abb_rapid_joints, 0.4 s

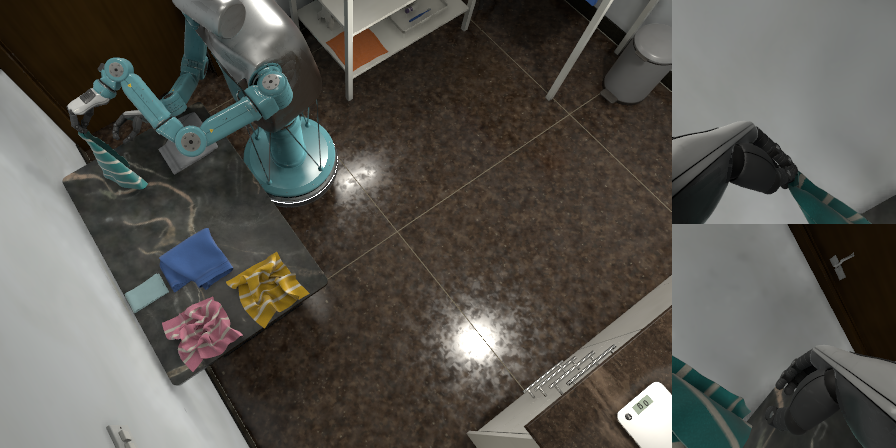R joints 28 6 -46 113 -49 -77 138, 580 -70 893, 88 39 -26, 40 -92 -2, 27, tips 16 27 124, 21 68 125, 4 71 125. L joints 94 1 -53 89 8 -103 56, 646 9 1122, 50 7 -87, -86 -12 -50, 0, tips 15 -47 123, 22 -51 126, 4 -43 124. Torso joints 209. Base. Camera 483 1157 2409, -20 -31 -93, -81 59 -3
T_ROB_R: MoveAbsJ [28.5,6.0,-45.8,112.9,-49.4,-76.7,137.8], vmax, fine, tool0;
T_ROB_R: g_MoveTo 27.3;
T_ROB_R: Set_thumb [15.5,27.1,123.7];
T_ROB_R: Set_index [21.2,67.5,124.7];
T_ROB_R: Set_middle [3.8,71.3,124.7];
T_ROB_L: MoveAbsJ [94.1,0.6,-53.3,89.3,7.8,-103.4,56.1], vmax, fine, tool0;
T_ROB_L: g_MoveTo 0.0;
T_ROB_L: Set_thumb [14.9,-46.7,122.7];
T_ROB_L: Set_index [22.1,-50.8,125.7];
T_ROB_L: Set_middle [4.1,-43.0,123.6];
Set_torso [208.8];
Set_base [0.0,0.0,0.0];

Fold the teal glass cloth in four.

T_ROB_R: MoveAbsJ [33.1,5.5,-43.1,104.9,-43.7,-68.8,142.6], vmax, fine, tool0;
T_ROB_R: g_MoveTo 32.0;
T_ROB_R: Set_thumb [15.1,23.5,124.3];
T_ROB_R: Set_index [21.3,69.8,125.8];
T_ROB_R: Set_middle [3.8,70.0,124.9];
T_ROB_L: MoveAbsJ [94.2,0.6,-53.2,89.3,7.8,-103.4,56.1], vmax, fine, tool0;
T_ROB_L: Set_thumb [20.5,-77.7,103.8];
T_ROB_L: Set_index [18.0,-25.6,112.4];
T_ROB_L: Set_middle [5.6,-34.2,117.8];
